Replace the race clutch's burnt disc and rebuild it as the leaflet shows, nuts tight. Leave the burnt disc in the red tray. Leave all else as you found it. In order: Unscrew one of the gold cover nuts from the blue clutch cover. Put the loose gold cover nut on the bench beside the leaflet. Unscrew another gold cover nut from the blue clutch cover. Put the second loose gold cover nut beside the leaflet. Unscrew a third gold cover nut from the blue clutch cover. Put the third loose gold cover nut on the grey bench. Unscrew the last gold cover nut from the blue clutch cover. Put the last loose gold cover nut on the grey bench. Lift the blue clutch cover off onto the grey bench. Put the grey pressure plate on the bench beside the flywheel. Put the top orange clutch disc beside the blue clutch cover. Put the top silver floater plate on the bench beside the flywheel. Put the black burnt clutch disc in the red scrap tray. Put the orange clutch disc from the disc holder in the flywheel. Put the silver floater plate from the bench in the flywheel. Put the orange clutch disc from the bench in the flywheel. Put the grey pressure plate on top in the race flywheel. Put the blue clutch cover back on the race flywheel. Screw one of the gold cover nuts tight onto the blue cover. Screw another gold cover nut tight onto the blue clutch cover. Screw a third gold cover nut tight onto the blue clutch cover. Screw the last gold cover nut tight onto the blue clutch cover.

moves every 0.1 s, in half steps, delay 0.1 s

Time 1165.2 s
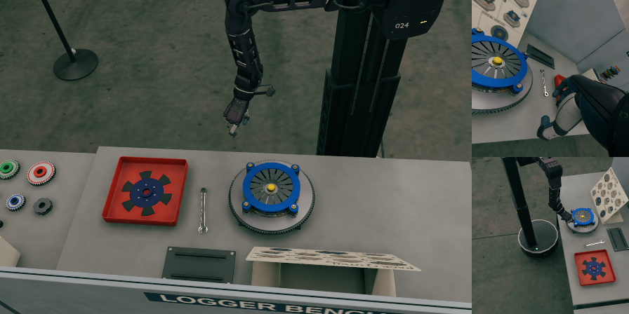C555 R481782476500600500444500417026t513513591i513566591m505536562r492534556l482533550e491672496

hold
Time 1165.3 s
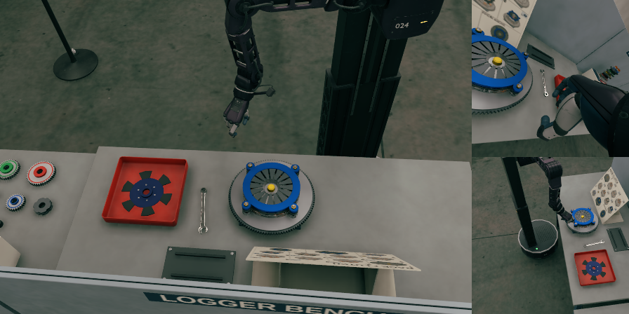C555 R481782476500600500444500417026t513513591i513566591m505536562r492534556l482533550e491672496

done
